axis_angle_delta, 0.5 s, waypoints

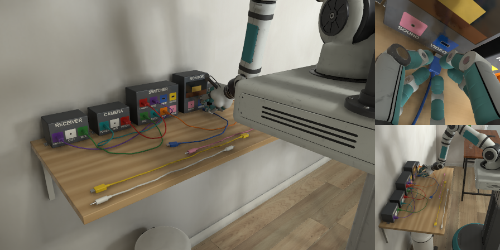R 677 -221 964, 84 -9 -53, -26 -93 -26, 27, tips 0 -23 147, 16 -3 147, 15 15 147, -12 16 146, -18 -6 147. Base. Camera -161 588 1336, 71 -59 -38, -63 -77 1

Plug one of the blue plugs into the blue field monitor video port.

position: -2.9 0.0 0.5; rotation: 0.13 0.97 -0.18 12.5; gripper: 2.8; thumb: 0.0 0.0 0.0; index: 0.4 -0.2 0.0; middle: 0.0 0.2 0.0; ring: -0.1 0.1 0.0; little: -0.1 0.0 0.0
base: 0.0 0.0 0.0
